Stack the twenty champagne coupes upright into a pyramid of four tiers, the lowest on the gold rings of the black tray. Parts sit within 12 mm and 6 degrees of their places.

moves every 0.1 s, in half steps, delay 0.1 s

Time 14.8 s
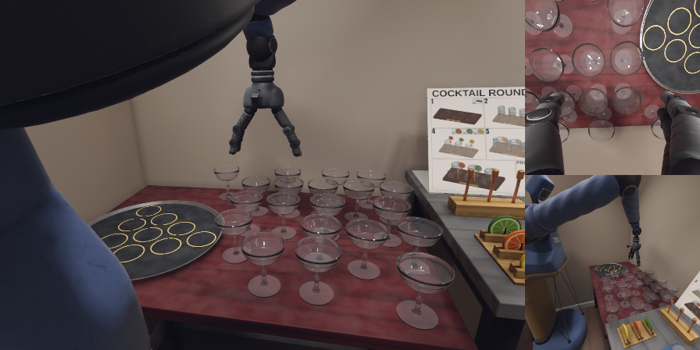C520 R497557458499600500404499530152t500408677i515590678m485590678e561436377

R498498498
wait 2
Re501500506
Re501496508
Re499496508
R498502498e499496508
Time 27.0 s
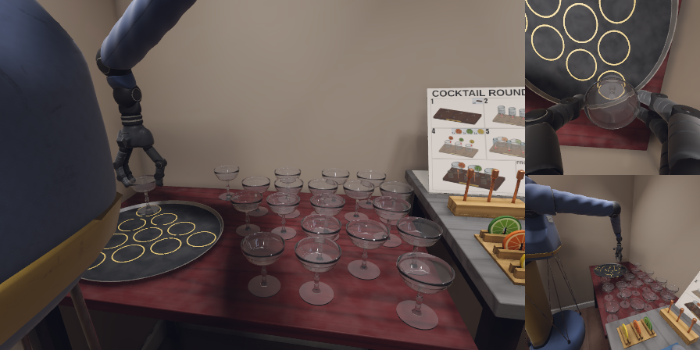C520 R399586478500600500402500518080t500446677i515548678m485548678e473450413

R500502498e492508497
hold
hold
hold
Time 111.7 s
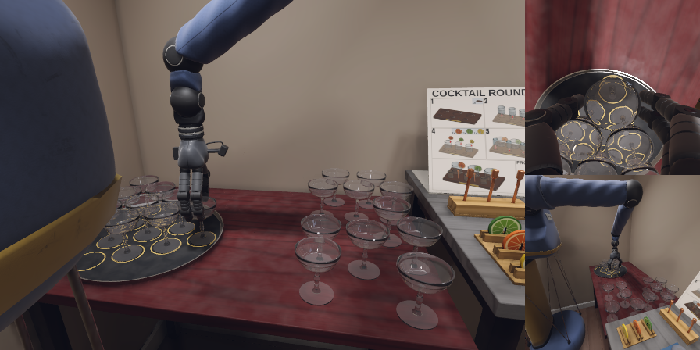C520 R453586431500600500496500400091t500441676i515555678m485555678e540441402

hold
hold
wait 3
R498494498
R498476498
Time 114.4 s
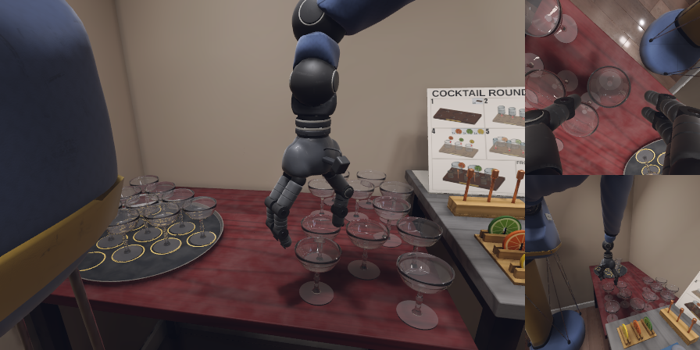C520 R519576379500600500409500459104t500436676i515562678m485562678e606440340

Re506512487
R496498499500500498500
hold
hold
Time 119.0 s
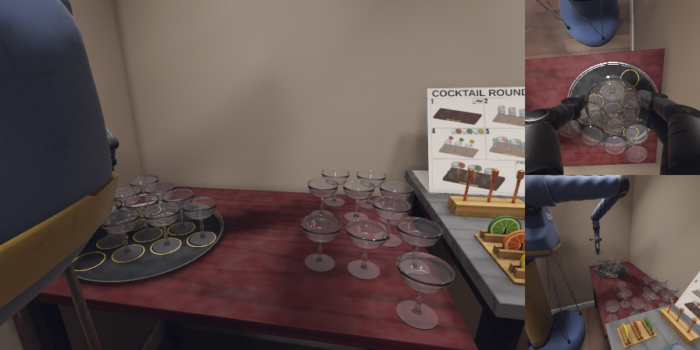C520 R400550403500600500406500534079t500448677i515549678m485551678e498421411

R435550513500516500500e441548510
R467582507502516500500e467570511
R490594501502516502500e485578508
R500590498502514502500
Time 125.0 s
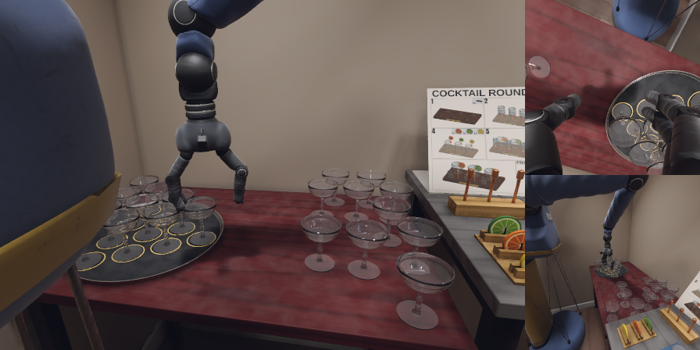C520 R469570404500600500401500487104t500436677i515563678m485562678e557428391

R598502496500478500500e584492436
R600502494500478498500e580496434
R600504496500478498500e576496433
R600504496500478498500e571496432
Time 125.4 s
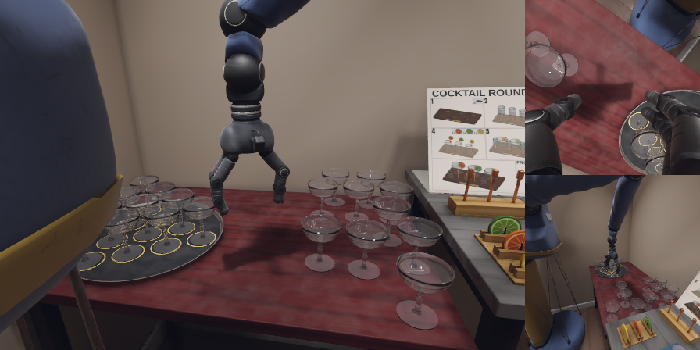C520 R491571403500600500405500470104t500436677i515563678m485562678e575426378

R598504496500478500500e580520420
R596506495500478500500e590560407
R594510495500478498500e579558412
R588514496500480498500e555538430
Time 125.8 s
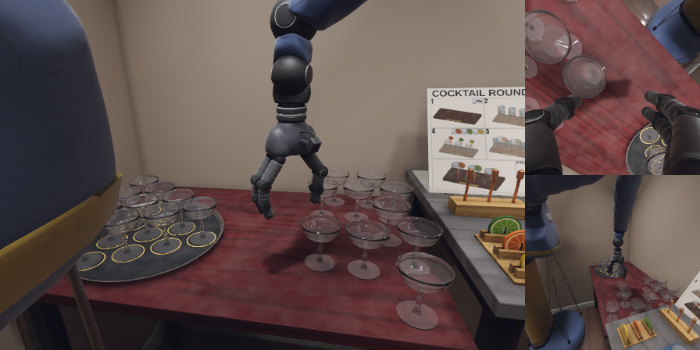C520 R513573403499600500411499454104t500436677i515563678m485562678e593431360

R566518499500484498500e543532444
R544520498500490498500e529542460
R520510499502496498500e517532475
Re505512491
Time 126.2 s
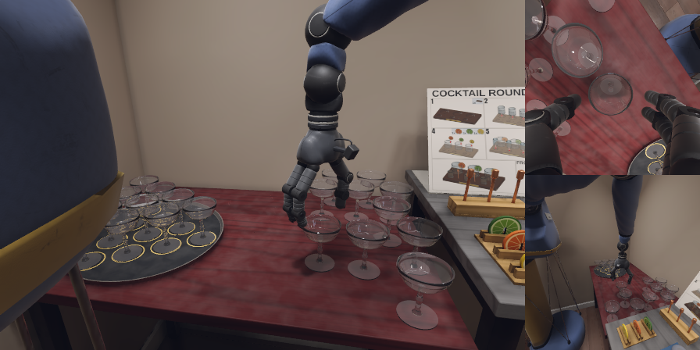C520 R527578402500600499417499445104t500436677i515563678m485562678e602439347

hold
hold
hold
R497502496t500501500m500499500
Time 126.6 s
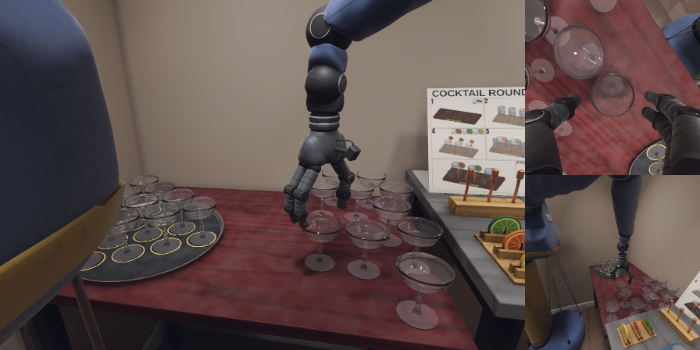C520 R527577403500600500417500445104t500436677i515563678m485562678e603440346

R498520498t500505500i500496500m500495500
R498536500
R498540500i500496500m500495500
R498532498t500502500i500495500m500495500
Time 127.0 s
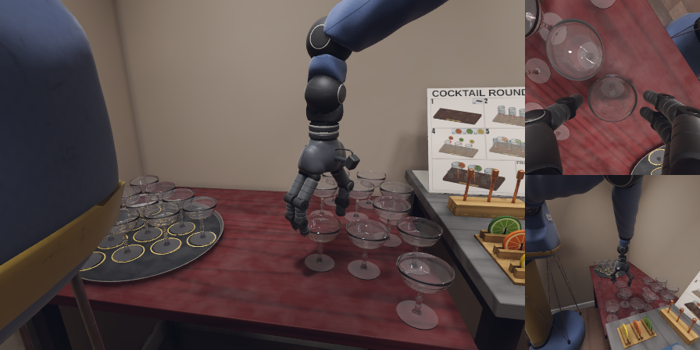C520 R527583403500600500417500445096t500440677i515560678m485558678e603443347

R498516498i500495500m500495500
Rt500502500m500495500
Rt500503500i500495500m500495500
Rt500503500i500495500m500495500
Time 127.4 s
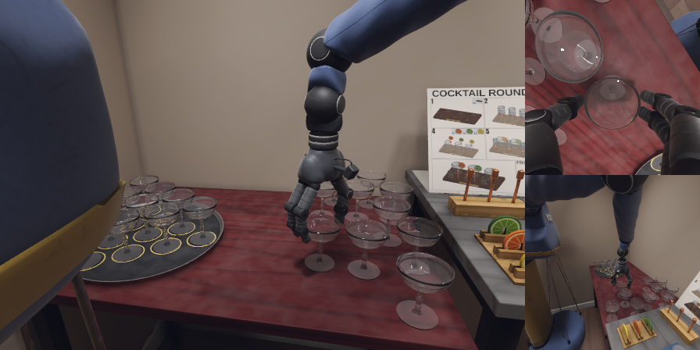C520 R527587403500600500417500445090t500442677i515555678m485553678e602446348

Rt500503500i500495500m500495500
Rt500504500i500495500m500495500
Rt500504500i500495500m500500499
Rt500499500i500495500m500501500
Rt500503500i500498500m500498500
Rt500507500i500496500m500493500
Rt500512499i500493499m500491499
R498494498
R498476498t500511499i500492499m500491499
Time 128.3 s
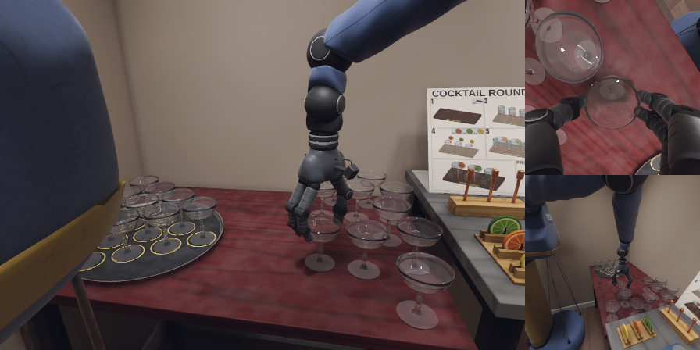C520 R527587403500600500417500445081t500446677i515549678m485549678e602446348

R498454498i500491499e507472489
R492430501
R483414506
R464412515
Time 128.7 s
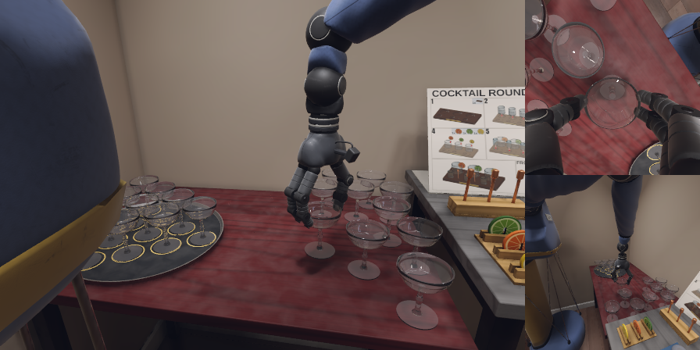C520 R527576403500600501417501445080t500446677i515549678m485549678e603440346

R443418526e471458538
R424436537e454462561
R413452542e445474570
R409470543e441490573
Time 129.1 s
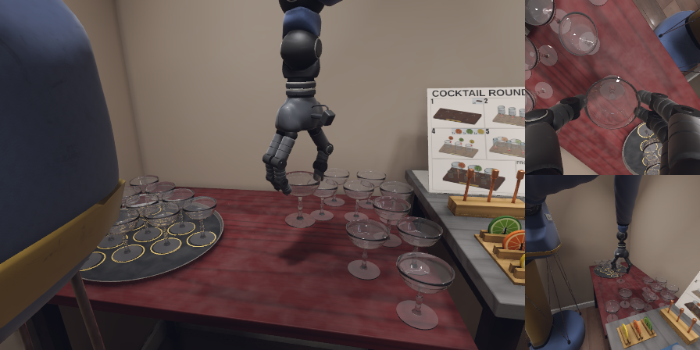C520 R514561410500600501417501445080t500446677i515549678m485549678e597431354

R407478543e437494573
R407486543e430492574
R403486544
R403486546
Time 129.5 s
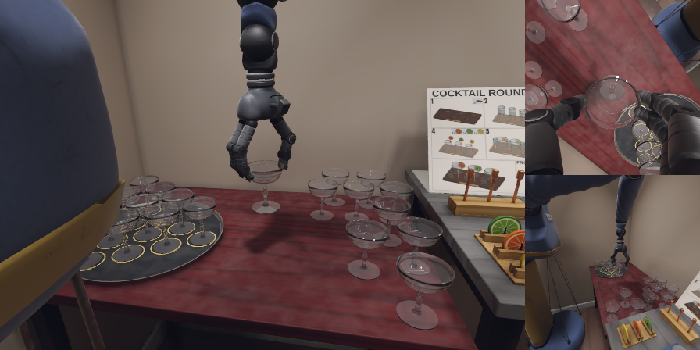C520 R494557420501600500417500445080t500446677i515549678m485549678e582428371

R405488543
R405488543e423500559
R405486545e423498555
R405486545e422500551
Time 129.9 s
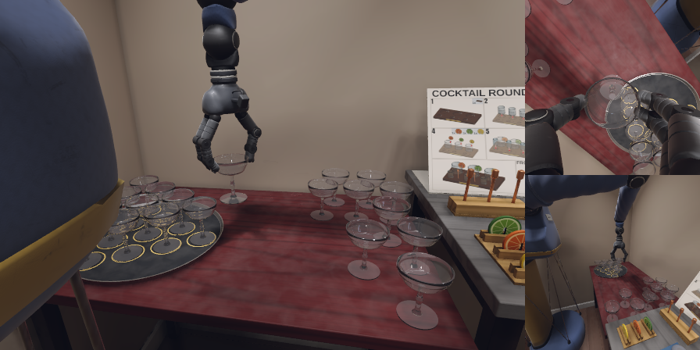C520 R473555430501600500417500445080t500446677i515549678m485549678e565428386

R405486543e422500547
R405486545e416502546
R405488545e417502542
R405488545e409500541
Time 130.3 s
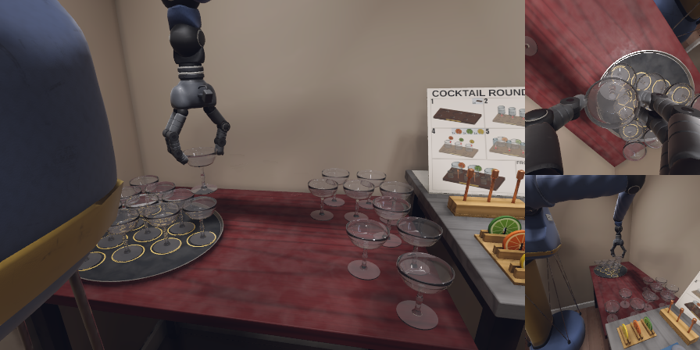C520 R453553440500600499417500445080t500446677i515549678m485549678e546427397

R405486543e404472534
R405486543e399470530
R405486543e403492528
R405488543e409508525
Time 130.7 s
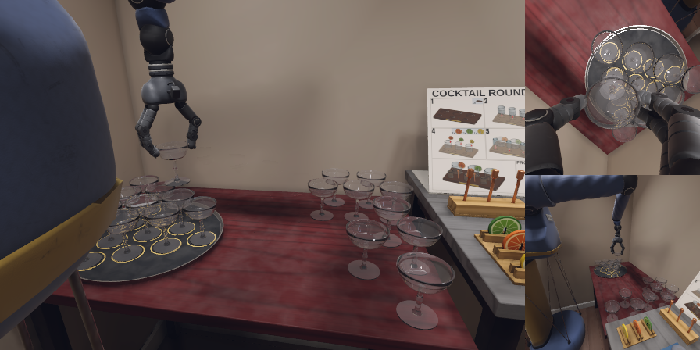C520 R432551451501600499417500445080t500446677i515549678m485549678e524423406

R405490545e406508521
R411494543
R418498538
R433506529
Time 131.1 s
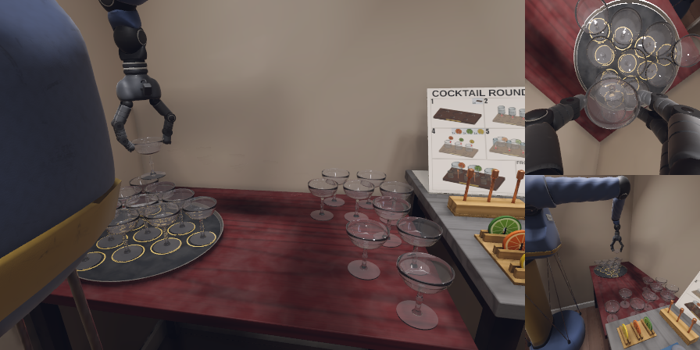C520 R412550461500600499417500445080t500446677i515549678m485549678e502424410

R452510521
R475508510
hold
hold
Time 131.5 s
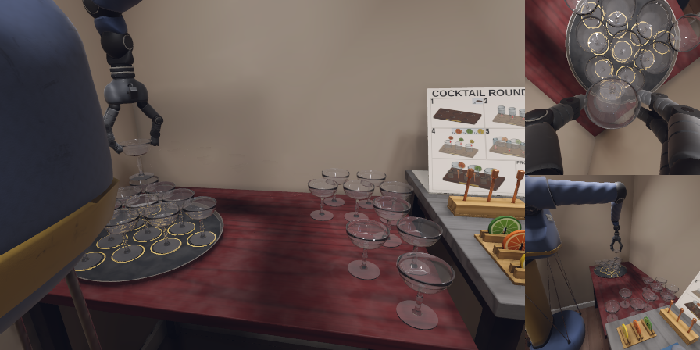C520 R404552465500600499417500445080t500446677i515549678m485549678e491427412

hold
hold
hold
R496512499
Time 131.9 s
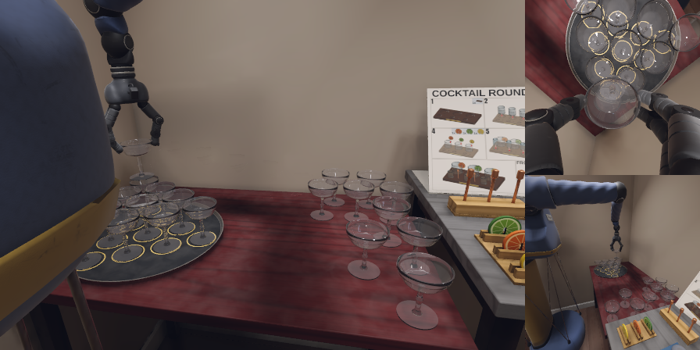C520 R404552465500600500417500445080t500446677i515549678m485549678e491427412

R496524499
R498528498
R498522498
R497516496
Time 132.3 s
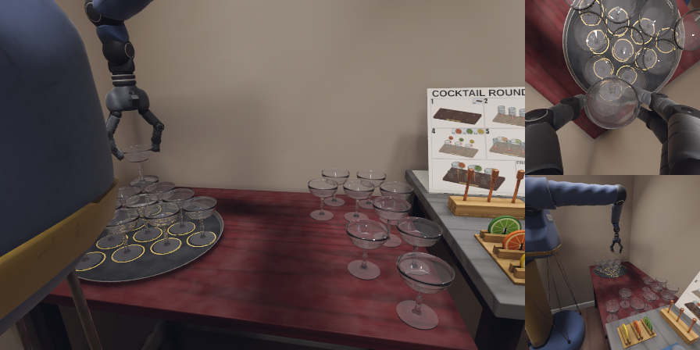C520 R404557465500600500417500445080t500446677i515549678m485549678e490430413

R497508496
hold
R498498498
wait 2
Rt500505500i500496500m500496500
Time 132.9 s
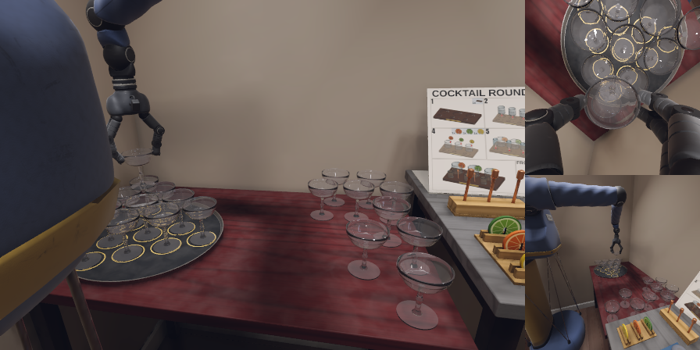C520 R404559465500600500417500445081t500446677i515549678m485549678e490432413

Rt500501500i500499500m500500501
Rt500498500i500502500m500502500
Rt500497500i500503500m500503500
Rt500496500i500504500m500504500
Rt500492500i500510500m500509500
Rt500492500i500511500m500511500
Rt500495500
hold
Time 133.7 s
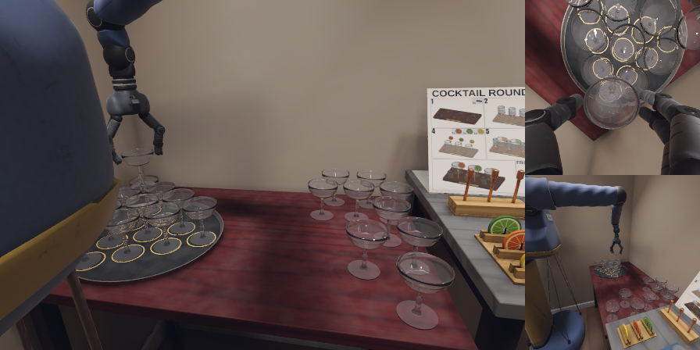C520 R404559465500600500417500445098t500438677i515558678m485558678e490432413

hold
hold
hold
R500486498
R500464498e500478498
